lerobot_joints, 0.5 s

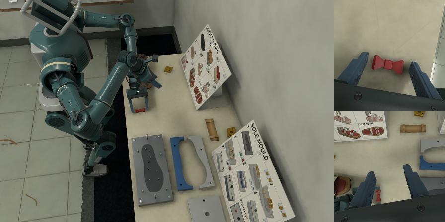R joints 112 71 -83 121 -92 83 39, 459 -276 333, 56 11 -82, 21 -98 1, 48. L joints 82 1 -111 91 -108 35 14, 375 -182 19, 6 -57 -82, -100 -10 0, 72. Torso joints 374. Base. Camera 346 -1122 1251, 11 59 -80, 99 -16 2
{"right_j1.pos": 111.9, "right_j2.pos": 70.6, "right_j3.pos": -83.2, "right_j4.pos": 120.7, "right_j5.pos": -92.3, "right_j6.pos": 83.0, "right_j7.pos": 39.4, "right_grip.pos": 44, "left_j1.pos": 82.1, "left_j2.pos": 1.1, "left_j3.pos": -111.1, "left_j4.pos": 90.8, "left_j5.pos": -107.7, "left_j6.pos": 34.7, "left_j7.pos": 14.2, "left_grip.pos": 65, "t1.pos": 374.4, "forward.pos": 0.0, "left.pos": 0.0, "turn_left.pos": 0.0}

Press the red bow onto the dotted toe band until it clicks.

{"right_j1.pos": 111.9, "right_j2.pos": 70.6, "right_j3.pos": -83.2, "right_j4.pos": 120.7, "right_j5.pos": -92.3, "right_j6.pos": 83.0, "right_j7.pos": 39.4, "right_grip.pos": 44, "left_j1.pos": 82.2, "left_j2.pos": 1.3, "left_j3.pos": -111.1, "left_j4.pos": 90.9, "left_j5.pos": -107.6, "left_j6.pos": 34.7, "left_j7.pos": 14.1, "left_grip.pos": 41, "t1.pos": 374.4, "forward.pos": 0.0, "left.pos": -0.1, "turn_left.pos": 0.0}
